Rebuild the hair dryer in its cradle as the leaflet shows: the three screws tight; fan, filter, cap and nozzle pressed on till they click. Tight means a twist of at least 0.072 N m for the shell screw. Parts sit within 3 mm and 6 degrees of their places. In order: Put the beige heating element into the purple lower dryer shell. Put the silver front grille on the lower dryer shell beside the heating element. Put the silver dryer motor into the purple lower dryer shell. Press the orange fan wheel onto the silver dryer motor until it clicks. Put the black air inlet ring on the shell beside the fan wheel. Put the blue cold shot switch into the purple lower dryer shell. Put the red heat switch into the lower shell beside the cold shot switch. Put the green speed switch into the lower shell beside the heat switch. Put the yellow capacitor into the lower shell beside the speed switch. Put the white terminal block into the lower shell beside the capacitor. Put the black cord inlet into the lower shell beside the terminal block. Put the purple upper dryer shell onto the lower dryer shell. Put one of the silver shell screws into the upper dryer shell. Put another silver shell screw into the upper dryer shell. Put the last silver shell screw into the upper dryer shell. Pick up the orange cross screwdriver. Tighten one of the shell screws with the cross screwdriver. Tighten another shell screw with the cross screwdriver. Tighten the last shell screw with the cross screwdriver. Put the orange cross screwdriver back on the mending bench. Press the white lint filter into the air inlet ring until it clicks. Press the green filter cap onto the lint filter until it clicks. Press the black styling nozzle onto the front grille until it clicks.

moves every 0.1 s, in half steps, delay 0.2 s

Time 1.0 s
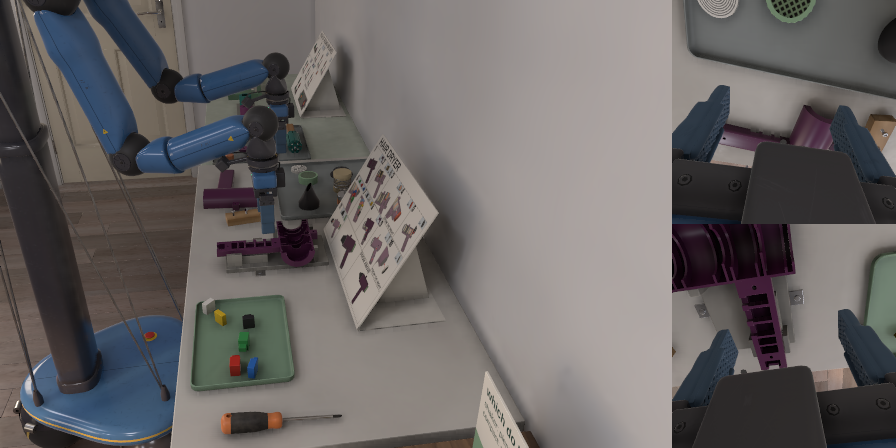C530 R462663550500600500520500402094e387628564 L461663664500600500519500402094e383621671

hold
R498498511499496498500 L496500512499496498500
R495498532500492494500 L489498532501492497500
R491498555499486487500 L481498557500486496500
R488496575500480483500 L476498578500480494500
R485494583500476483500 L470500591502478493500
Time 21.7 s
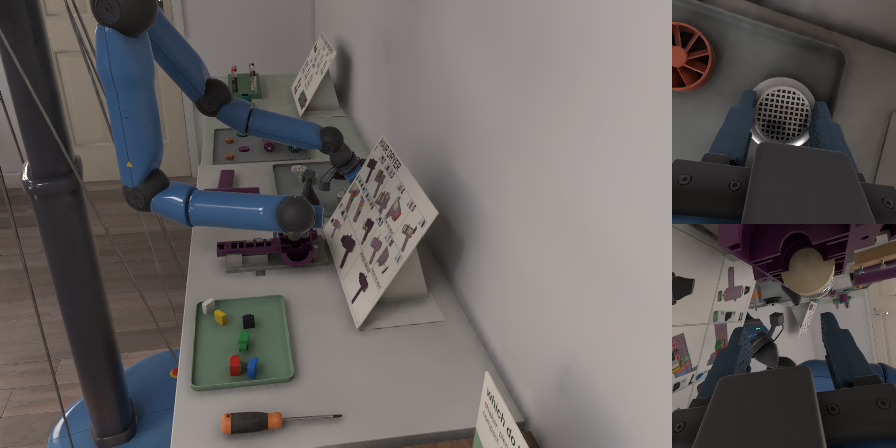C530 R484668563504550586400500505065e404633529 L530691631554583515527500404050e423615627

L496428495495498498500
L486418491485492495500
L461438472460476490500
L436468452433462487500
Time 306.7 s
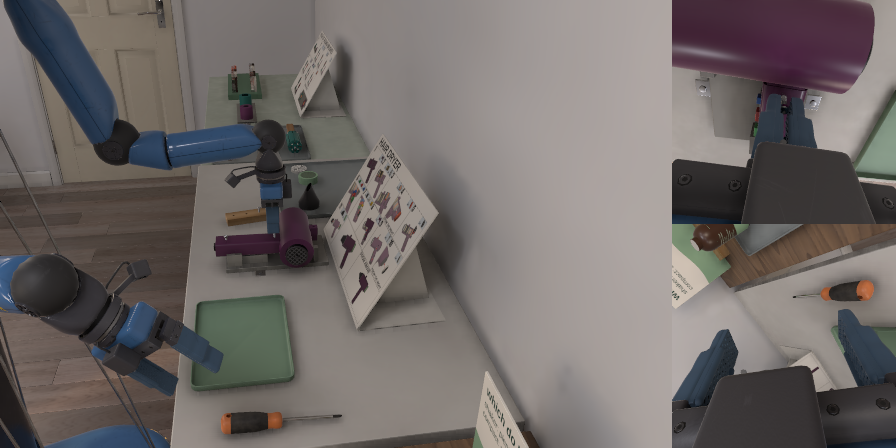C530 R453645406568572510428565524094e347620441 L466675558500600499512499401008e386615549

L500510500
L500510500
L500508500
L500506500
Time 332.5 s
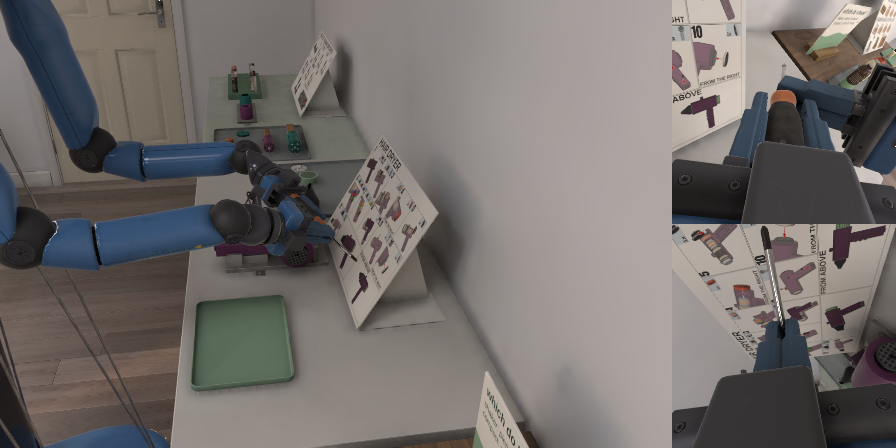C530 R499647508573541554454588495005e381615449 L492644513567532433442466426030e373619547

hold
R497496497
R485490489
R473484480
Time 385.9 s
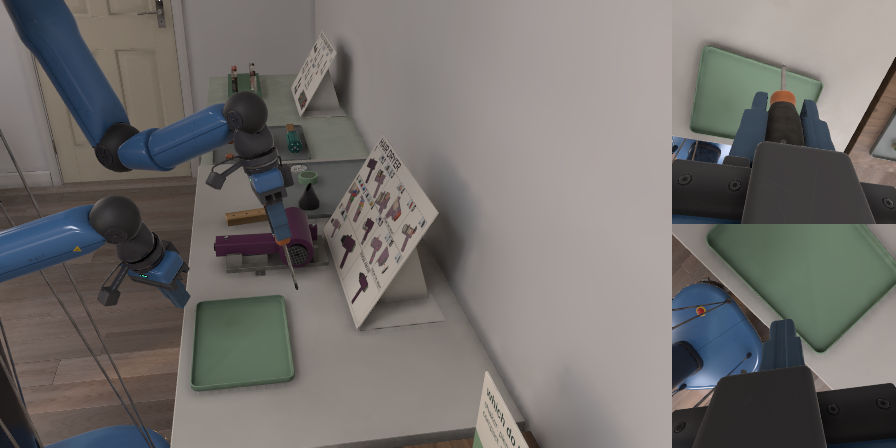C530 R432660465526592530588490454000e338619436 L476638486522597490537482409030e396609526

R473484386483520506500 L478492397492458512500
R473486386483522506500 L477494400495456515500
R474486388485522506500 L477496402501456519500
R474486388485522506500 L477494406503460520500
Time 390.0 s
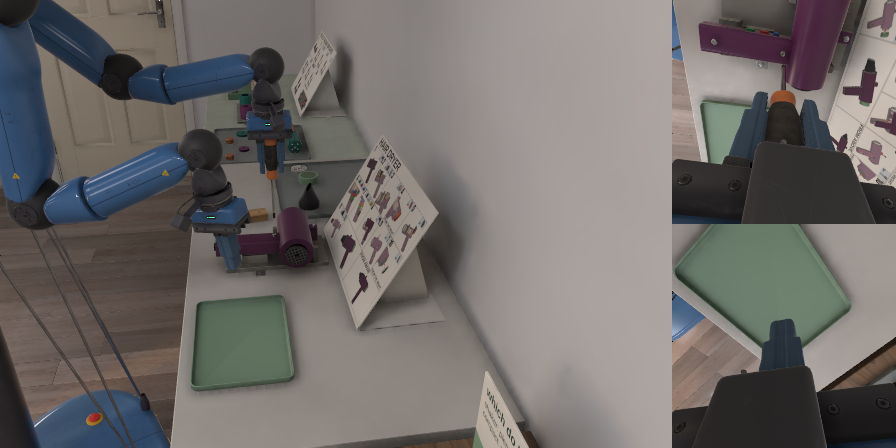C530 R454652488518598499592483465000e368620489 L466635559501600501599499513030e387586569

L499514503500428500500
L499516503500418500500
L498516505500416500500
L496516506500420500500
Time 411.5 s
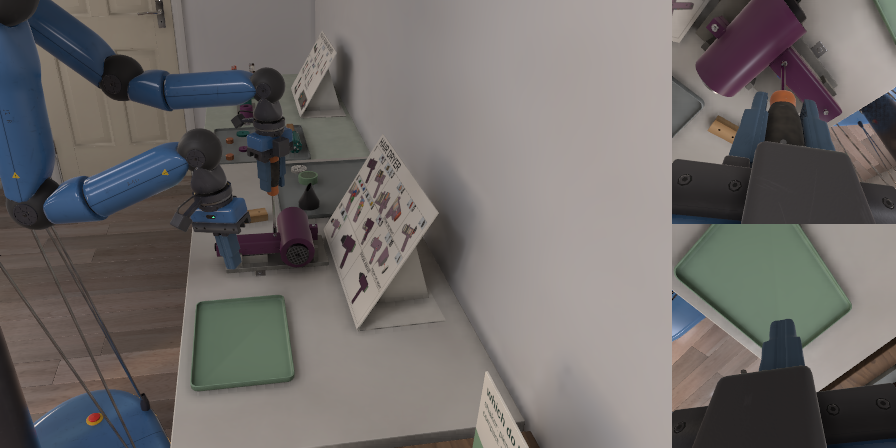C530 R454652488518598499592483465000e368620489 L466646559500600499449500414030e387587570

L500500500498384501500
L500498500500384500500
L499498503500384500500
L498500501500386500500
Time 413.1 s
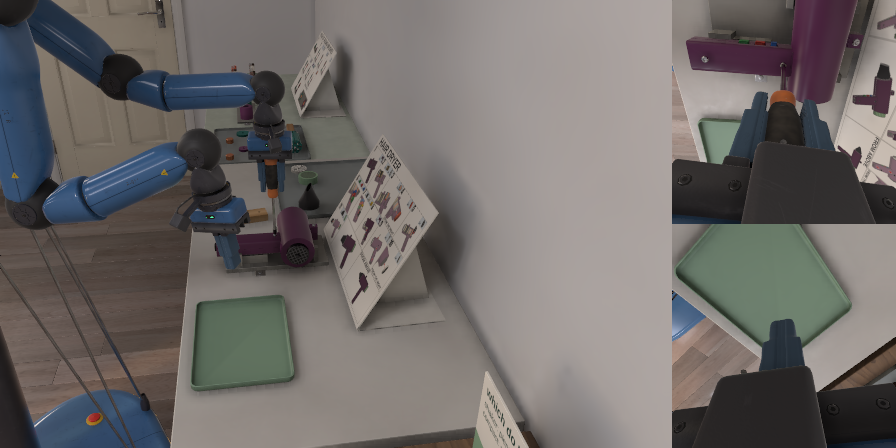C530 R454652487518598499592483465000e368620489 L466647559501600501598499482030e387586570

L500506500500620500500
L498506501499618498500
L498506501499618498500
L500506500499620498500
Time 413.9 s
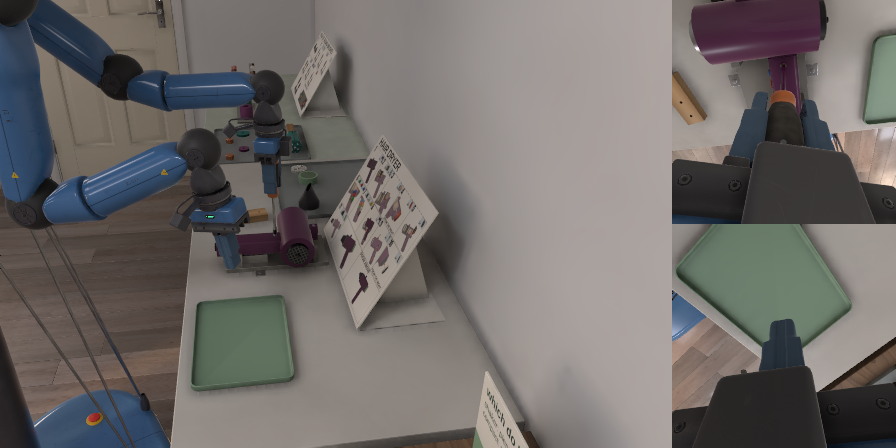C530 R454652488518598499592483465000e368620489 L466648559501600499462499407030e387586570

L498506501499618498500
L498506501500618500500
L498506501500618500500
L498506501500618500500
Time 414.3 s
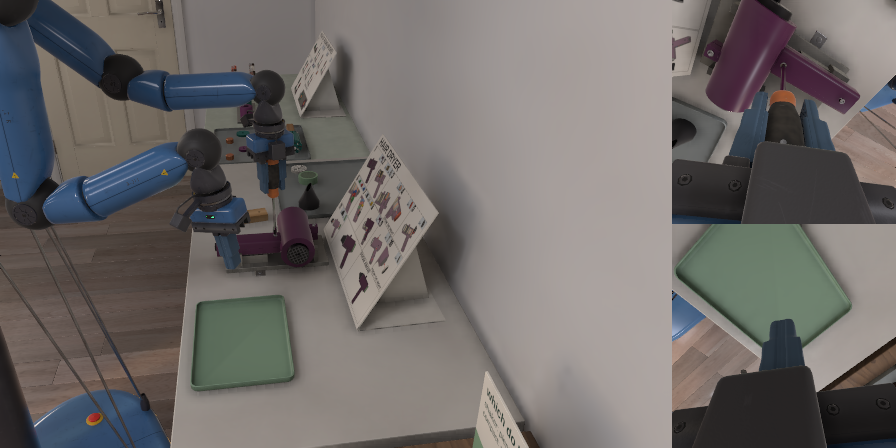C530 R454652488518598499592483465000e368620489 L466648559500600499404500472030e387586570

L498506501500620500500
L498506501500620500500
L498506501500618500500
L498506501500618500500
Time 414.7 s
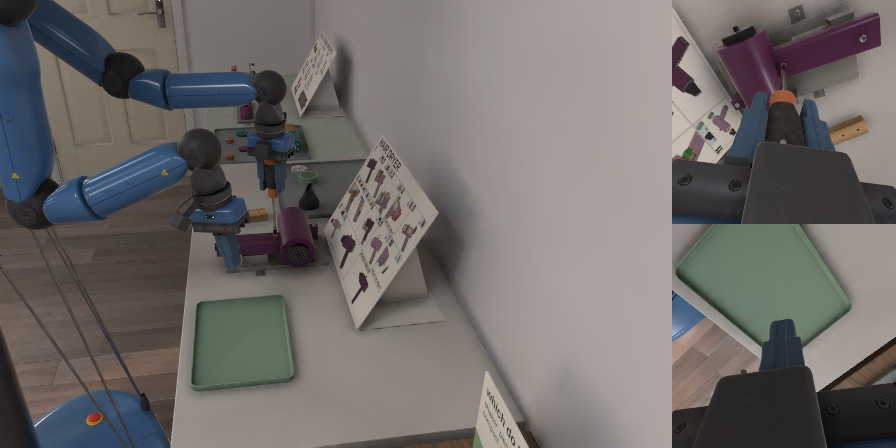C530 R454652488518598499592483465000e368620489 L466648559499600499418499557030e388585570

L498506501500612500500
L498506501500570500500
L498506501498526501500
hold
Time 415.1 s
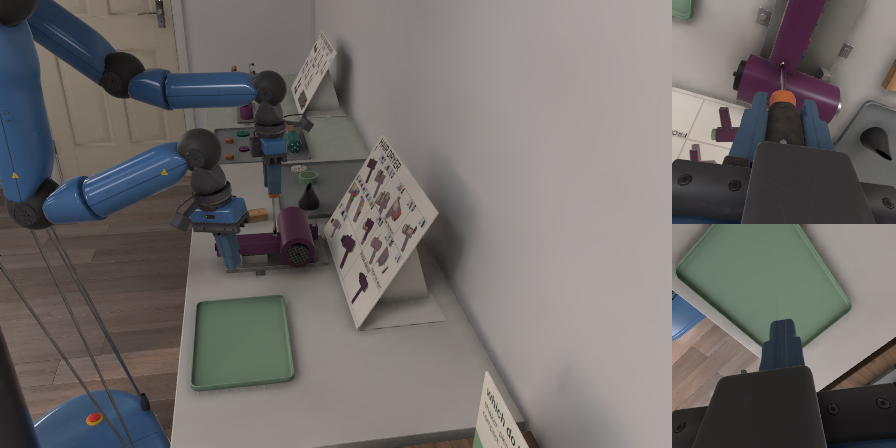C530 R454652488518598499592483465000e368620489 L466648559499600500477499597030e388585570

hold
hold
hold
hold
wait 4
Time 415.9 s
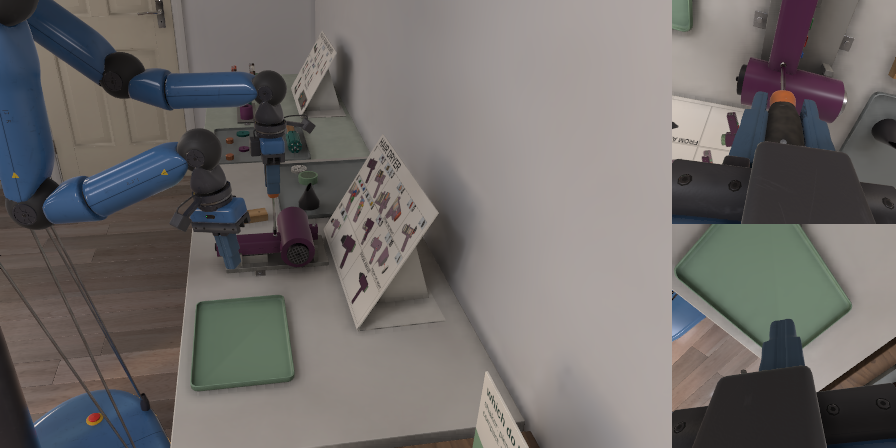C530 R454652488518598499592483465000e368620489 L466648560499600500479500598030e388585570

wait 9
L497498499500496500500
L498492501501482502500
L500490500501444502500
L500494500499406503500
L499496498500388500500
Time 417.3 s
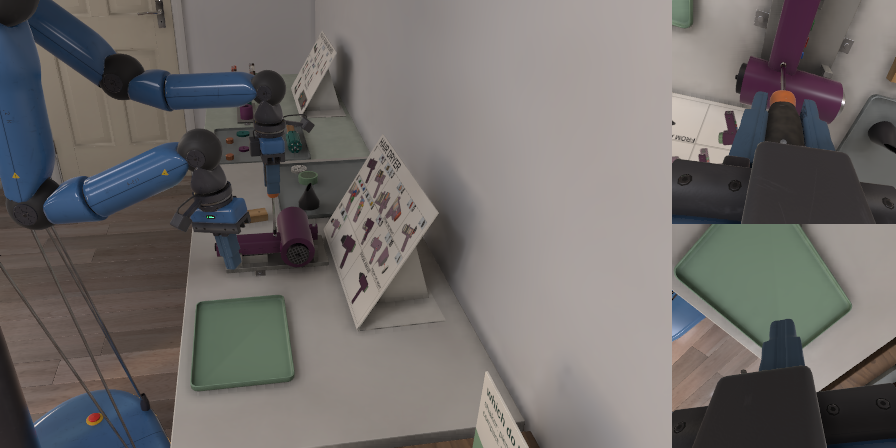C530 R454652488517598499592483465000e368620489 L466647560498600500467499594030e387585570

L500498500500384500500
L500500500500384500500
L502498499501386502500
L502498499501386502500
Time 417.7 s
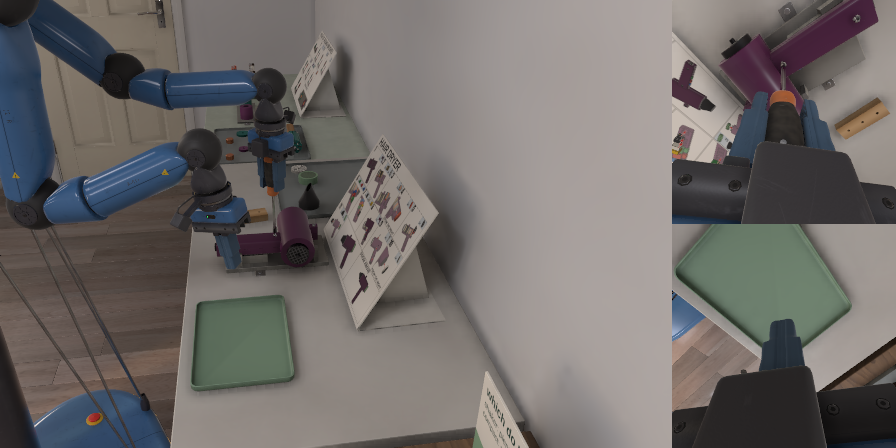C530 R454652488518598499592483465000e368620489 L466647559499600499408500538030e387586570

L500500500500384500500
L500500500500384500500
L500498500500384500500
L500498500500384500500
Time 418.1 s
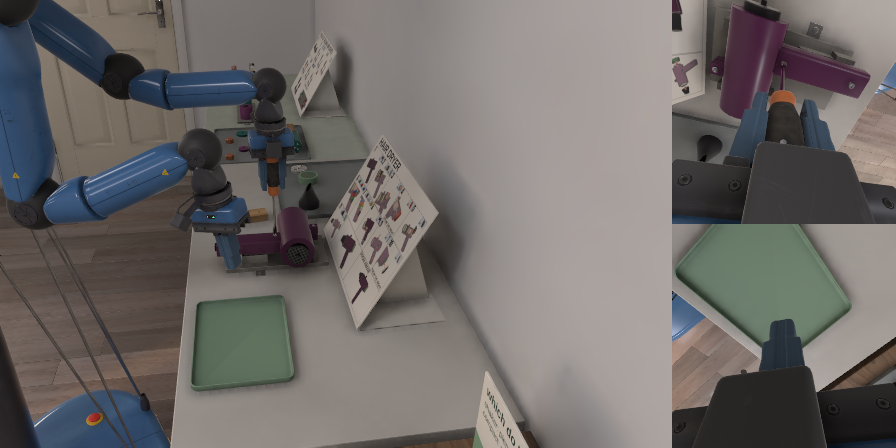C530 R454652488518598499592483465000e368620489 L466647559500600498412499453030e387586570

L498500501498384501500
L500500500498384501500
L501500502501384502500
L500498500501386502500
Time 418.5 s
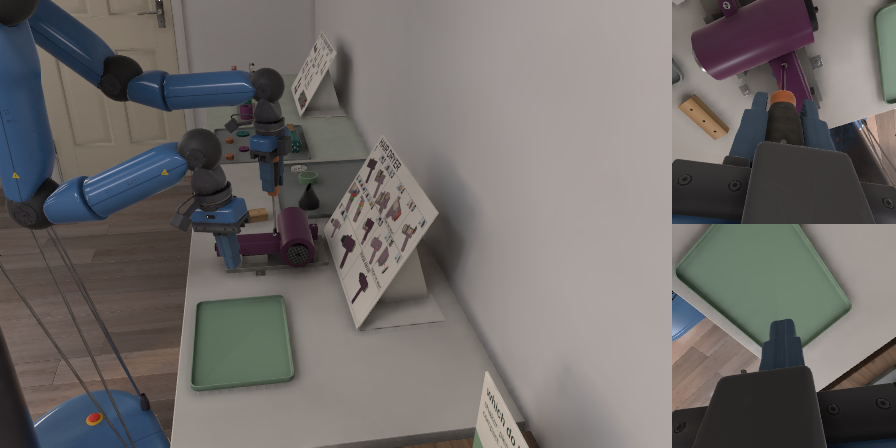C530 R454652488518598499592483465000e368620489 L466646559502600499480499402030e386587570

L500498500500384500500
L498500501500384500500
L498500501498384501500
L498498501500384500500
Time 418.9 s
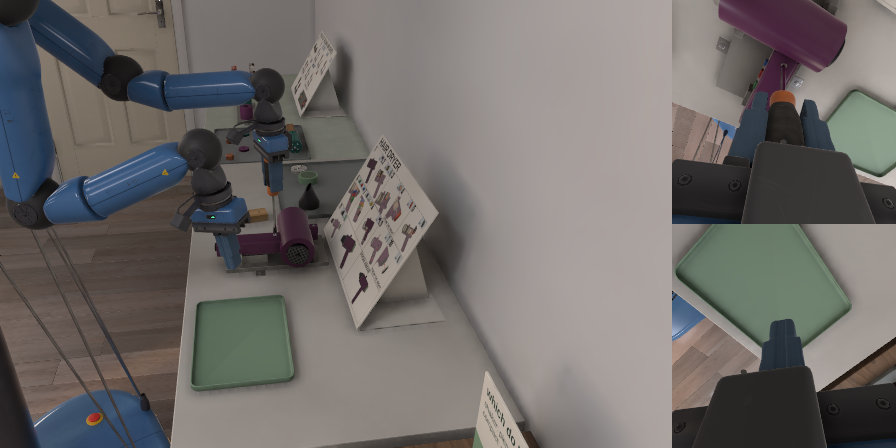C530 R454652488518598499592483465000e368620489 L467646560501600501563500422030e386587570

L498498501500386500500
L500500500500384500500
L500504500500392500500
L500508500500434500500
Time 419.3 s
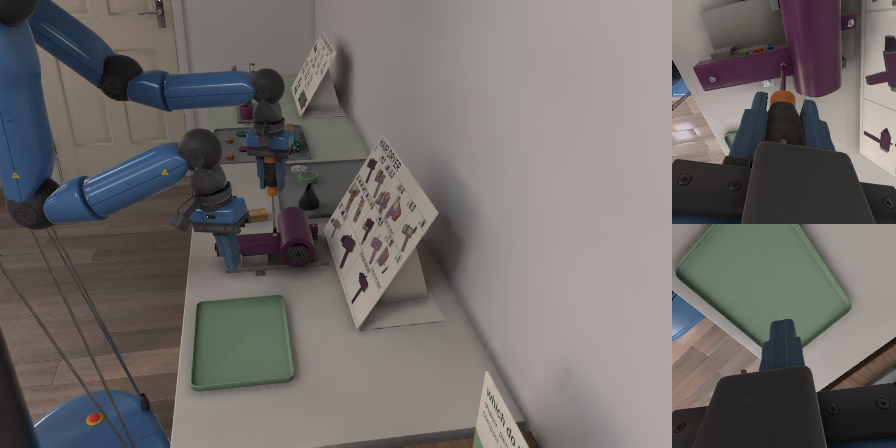C530 R454652488518598499592483465000e368620489 L466647560501600501600499499030e387586570

L498510501500484500500
L498508501500544500500
L500506500500594500500
L500506500500616500500
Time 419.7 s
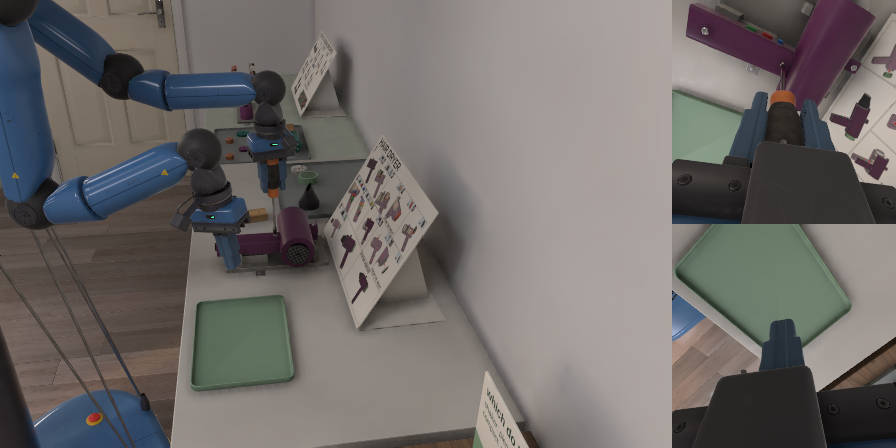C530 R454652488518598499592483465000e368620489 L466648560500600501595499532030e387586570

L500506500500618500500
L500506500500618500500
L500506500500618500500
L498506501499620498500
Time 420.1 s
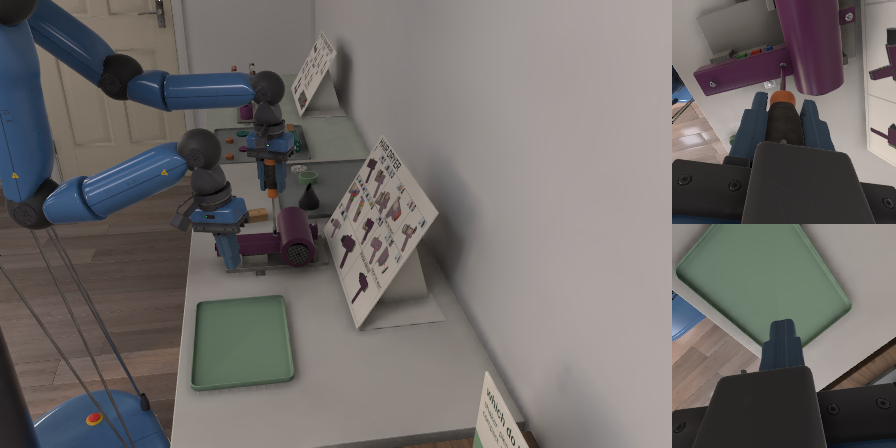C530 R454652488518598499592483465000e368620489 L466648560501600501587499451030e387586570

L498506501499620498500
L500506500500620500500
L500506500502618499500
L500506500501618497500
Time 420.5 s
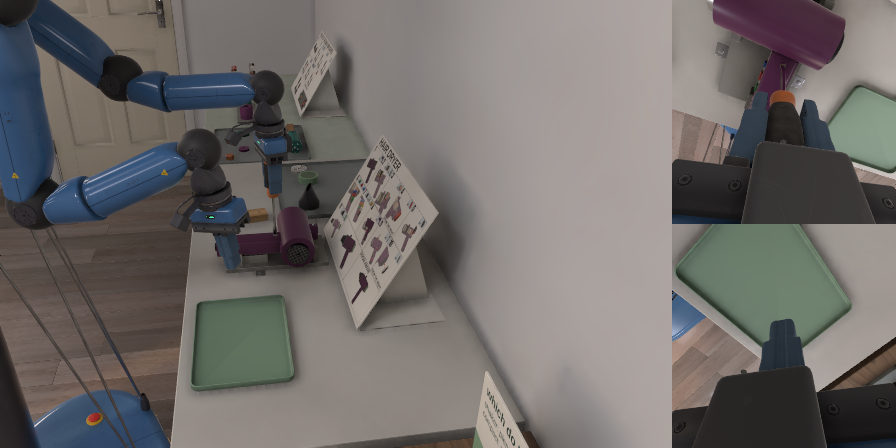C530 R454652488518598499592483465000e368620489 L466648559502600499516499401030e387586570

L500506500499620498500
L500506500500620500500
L498506501499618498500
L498506501499620498500
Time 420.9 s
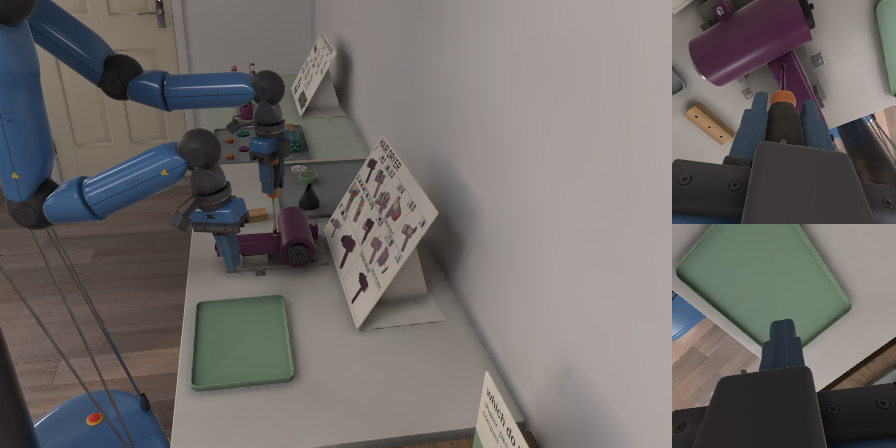C530 R454652488518598499592483465000e368620489 L466648559501600498434499425030e387586570

L497506499499620498500
L497506499500618500500
L498506501500618500500
L498506501500620500500
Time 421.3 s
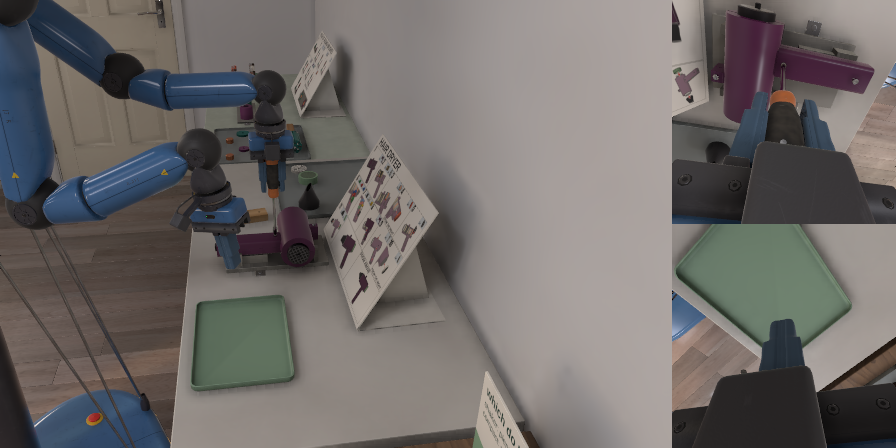C530 R454652488518598499592483465000e368620489 L466648559500600498400500504030e387585570

L498508501500620500500
L498508501500620500500
L498508501499610498500
L498508501498570501500
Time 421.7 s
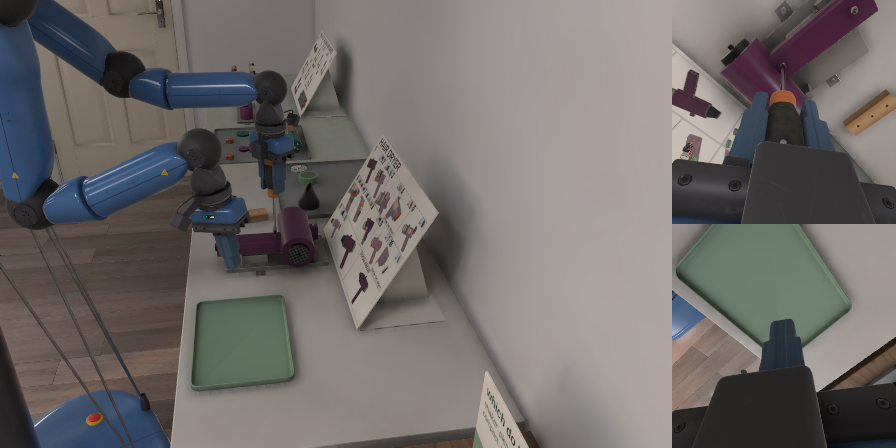C530 R454652488518598499592483465000e368620489 L466648559498600500441499581030e388585570

L498506501498526501500
hold
hold
hold
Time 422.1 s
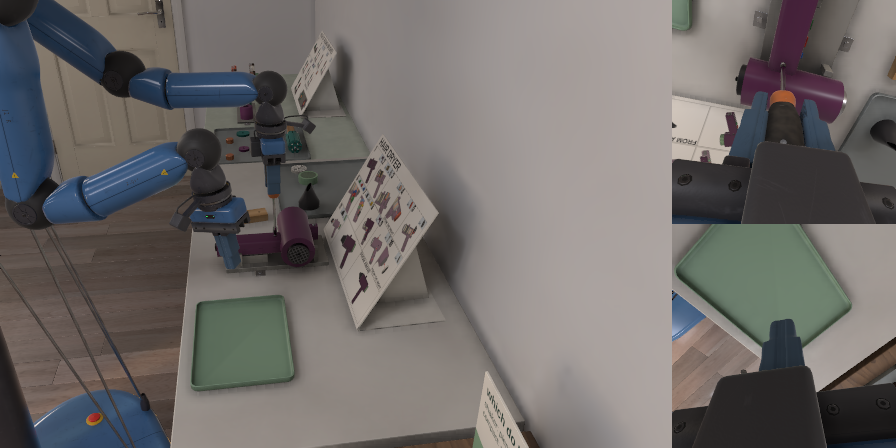C530 R454652488518598499592483465000e368620489 L466648560499600500478500598030e388585570

hold
hold
hold
hold
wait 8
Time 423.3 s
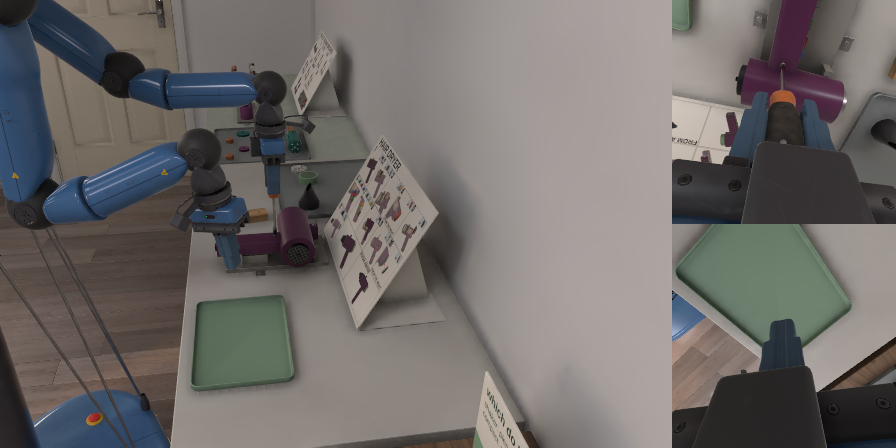C530 R454652488518598499592483465000e368620489 L466648560499600500478500598030e388585570

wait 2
L498500501500496500500
L500492500500482500500
L500492500499444503500
L500494500499406503500
L499498498501388502500
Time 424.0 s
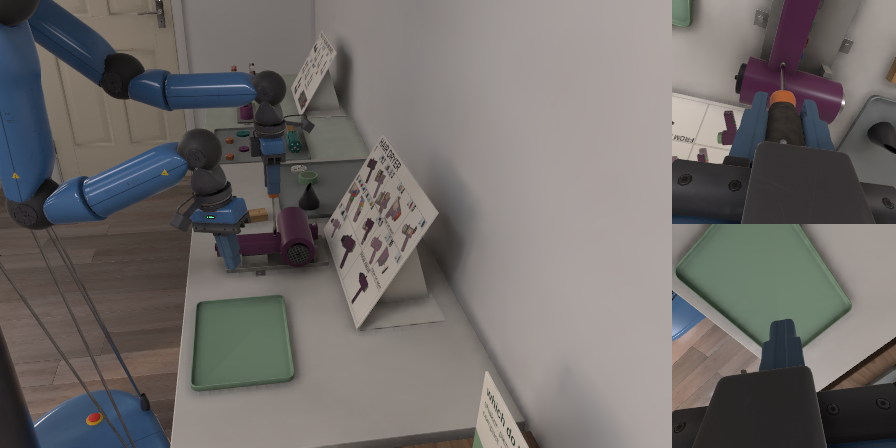C530 R454652488517598499592483465000e368620489 L466647560499600500467500594030e388585570

L499498498500384500500
L500498500500384500500
L500498500501386502500
L502498499501386502500
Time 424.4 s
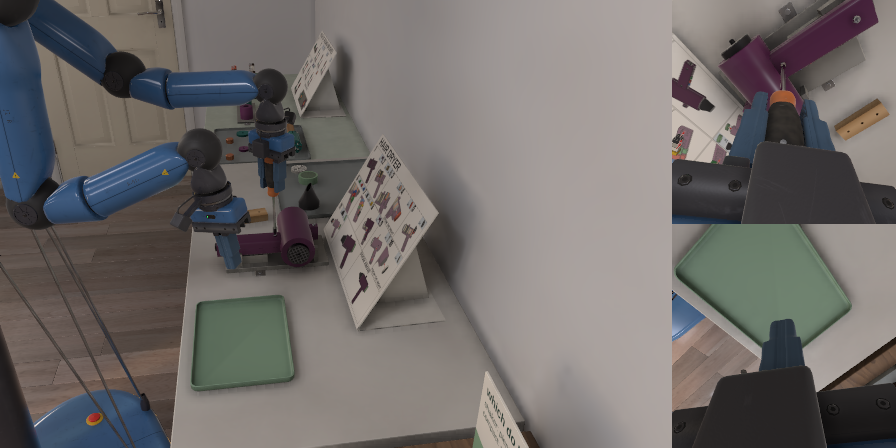C530 R454652488518598499592483465000e368620489 L466647559499600498407500538030e387586570

L502500499500384500500
L500500500500384500500
L498498501500384500500
L498498501501384502500
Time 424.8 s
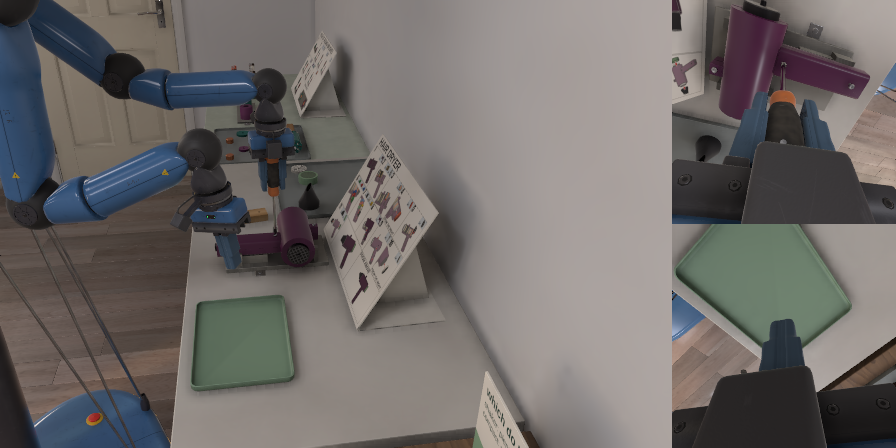C530 R454652488518598499592483465000e368620489 L467647559500600498412499453030e387586570

L500500500499384503500
L503500501498386501500
L501500502500386500500
L498498501501384502500
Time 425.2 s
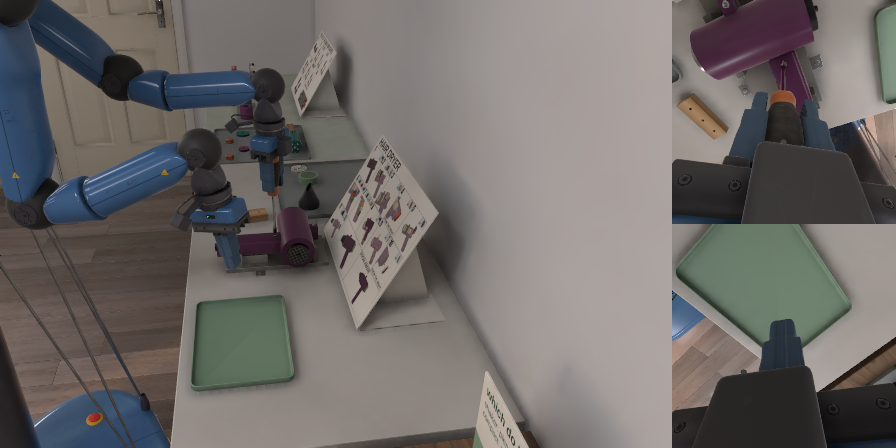C530 R454652488518598499592483465000e368620489 L467647559501600499481499402030e386587570

L498498501500384500500
L500498500500384500500
L498500501500384500500
L498498501500384500500
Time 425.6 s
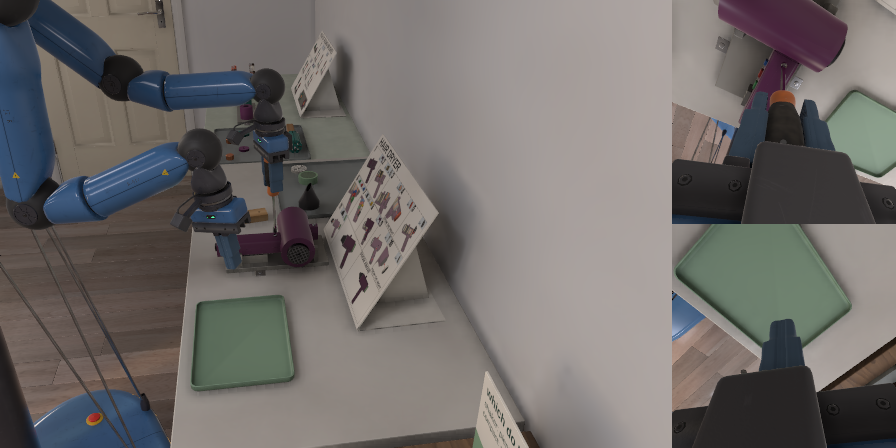C530 R454652488518598499592483465000e368620489 L467647560502600500563499423030e386587570

L498500501500386500500
L500502500500386500500
L500504500498392501500
L500506500498432501500
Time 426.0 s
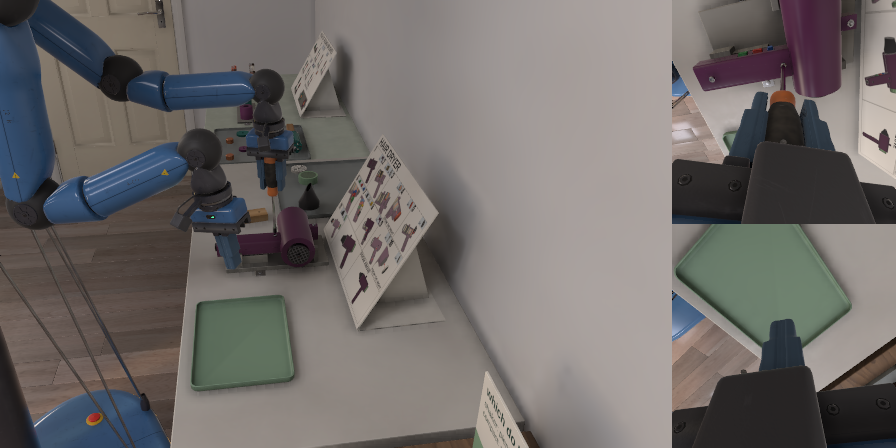C530 R454652488518598499592483465000e368620489 L466647560501600502600499499030e387586570

L498510501500486500500
L498508501502546499500
L498508501502594499500
L501508502500614500500
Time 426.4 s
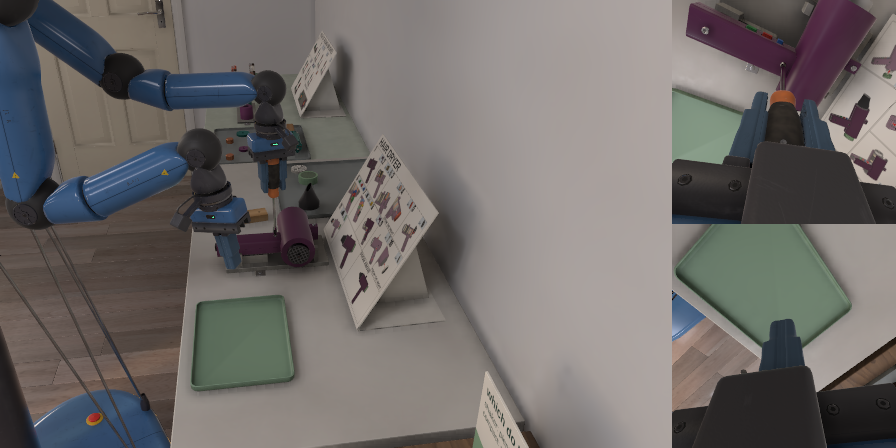C530 R454652488518598499592483465000e368620489 L466648560500600501595499533030e387586570

L501508502500618500500
L500508500502618499500
L500508500502620499500
L500508500500620500500
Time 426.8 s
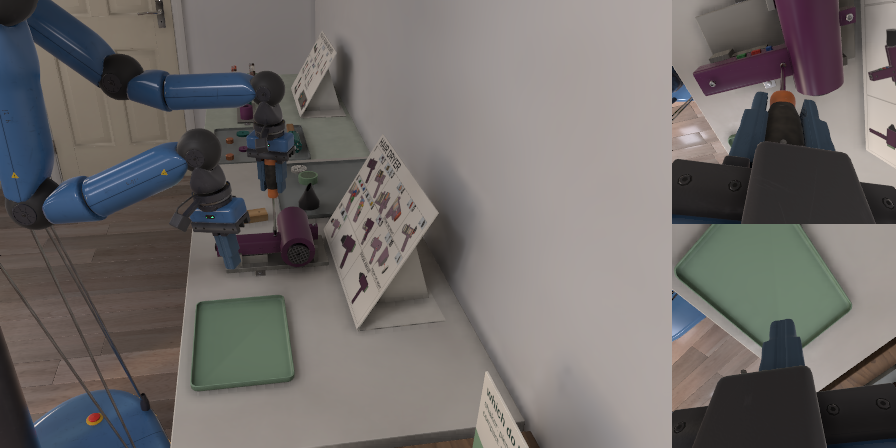C530 R454652488518598499592483465000e368620489 L467648560501600501587499451030e387586570

L500508500499618498500
L500508500499618498500
L500508500499620498500
L500508500499620498500
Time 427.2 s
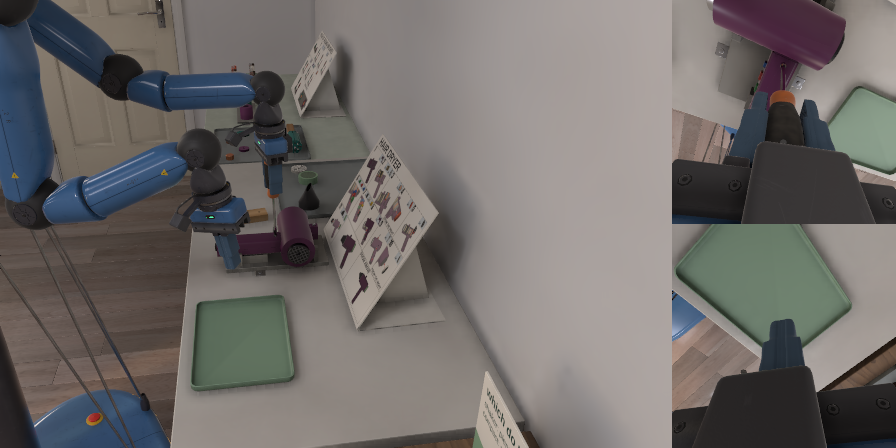C530 R454652488518598499592483465000e368620489 L467648559502600500517499401030e387587570

L500508500499618498500
L500508500500620500500
L499508498499620498500
L497508499499618498500
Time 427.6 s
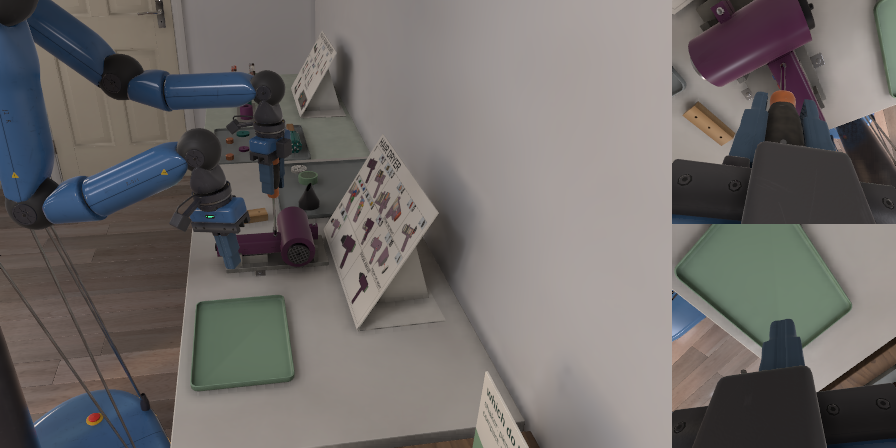C530 R454652488518598499592483465000e368620489 L466648559501600498434499425030e387586570

L497508499499618498500
L498508501499620498500
L498508501500620500500
L500508500500618500500
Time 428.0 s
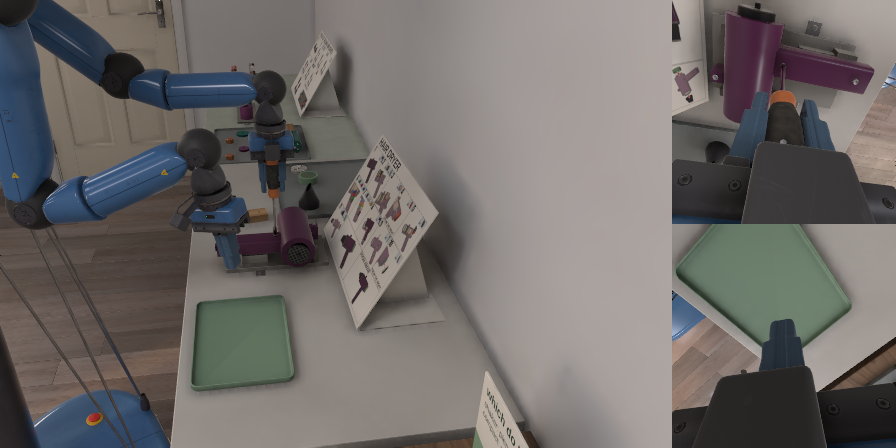C530 R454652488518598499592483465000e368620489 L466648559500600498400500505030e387585570

L500508500500618500500
L498508501500618500500
L498508501499612498500
L498508501497570499500
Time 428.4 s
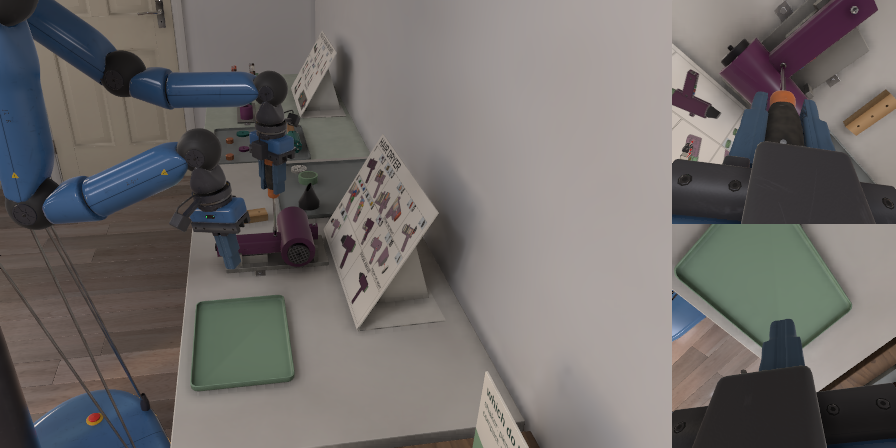C530 R454652488518598499592483465000e368620489 L466648559498600500441499580030e388584570

L498508501498526501500
hold
hold
hold
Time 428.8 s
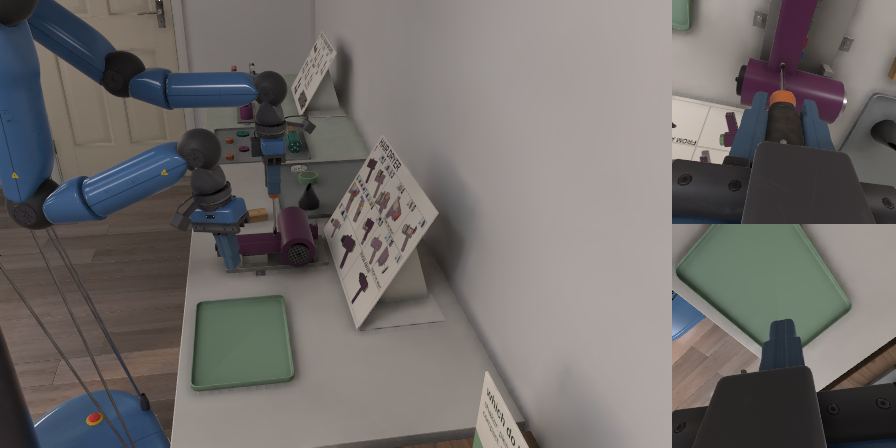C530 R454652488518598499592483465000e368620489 L466648560499600500479500598030e388585570

hold
hold
hold
L497508499500500500500
hold
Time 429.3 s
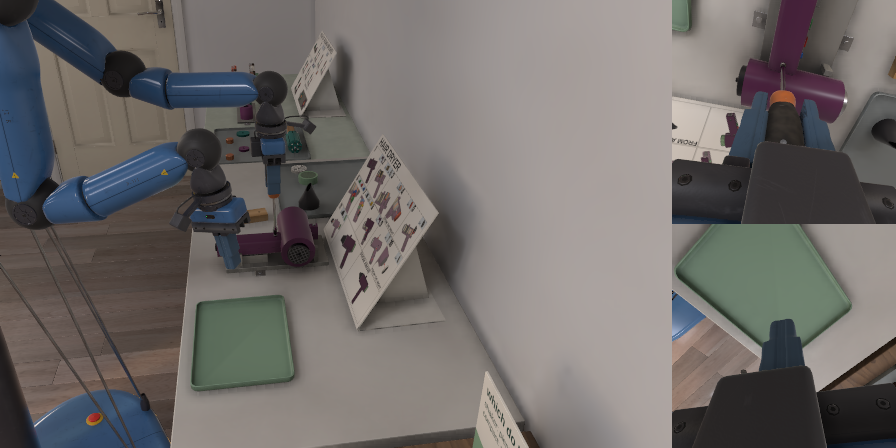C530 R454652488518598499592483465000e368620489 L466648560499600500479500598030e388585570

hold
hold
hold
hold
hold
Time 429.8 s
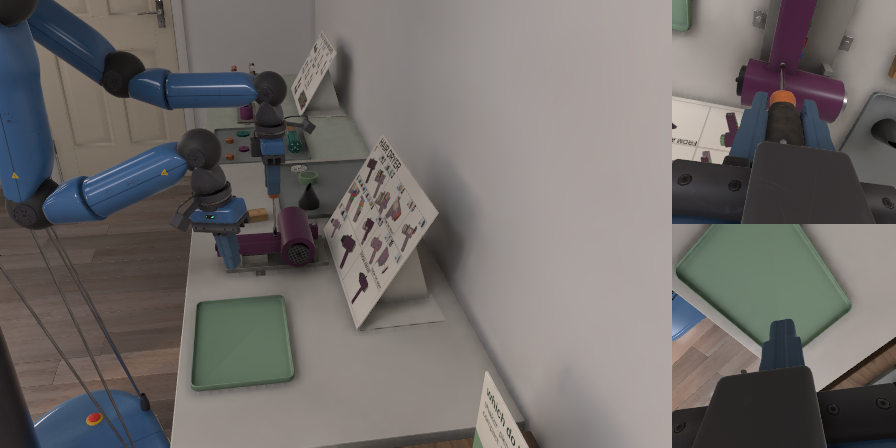C530 R454652488518598499592483465000e368620489 L466648560499600500479499598030e388585570

hold
hold
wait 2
L498500501498496501500
L498494501498484501500
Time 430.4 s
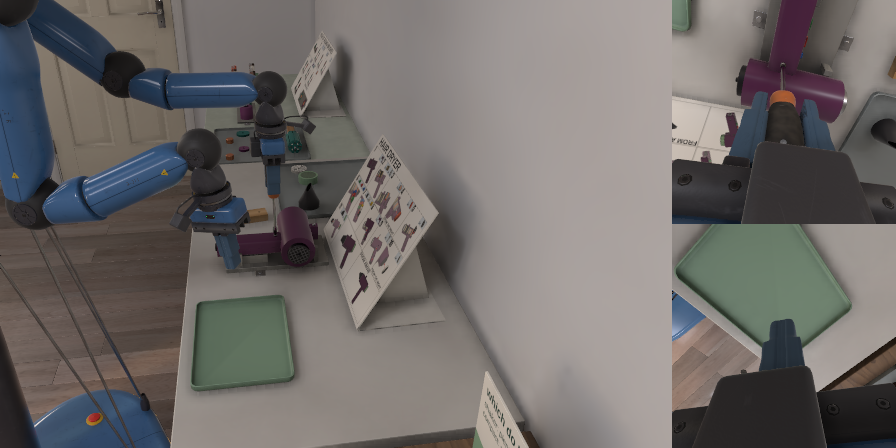C530 R454652488518598499592483465000e368620489 L466648560499600501479499598030e388585570

L500492500501444502500
L499494498501404502500
L499496498501388502500
L500498500500386500500
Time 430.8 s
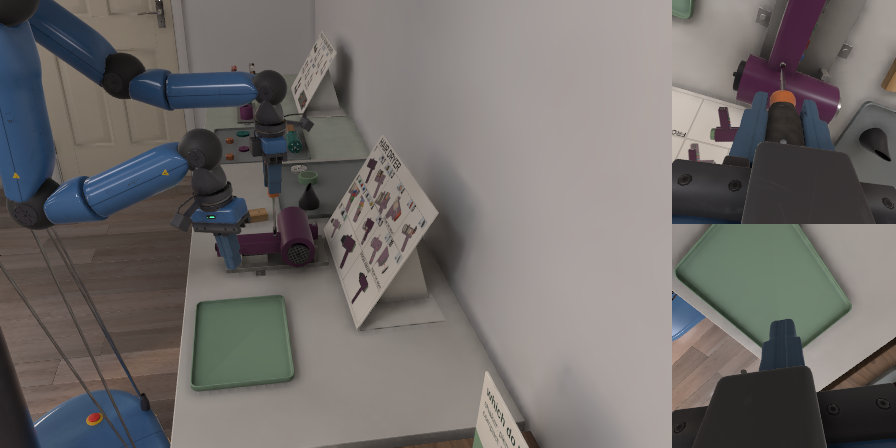C530 R454652488517598499592483465000e368620489 L466647560498600500450499587030e388585570

L500498500500384500500
L500500500498384501500
L502500499500386500500
L502500499501386502500
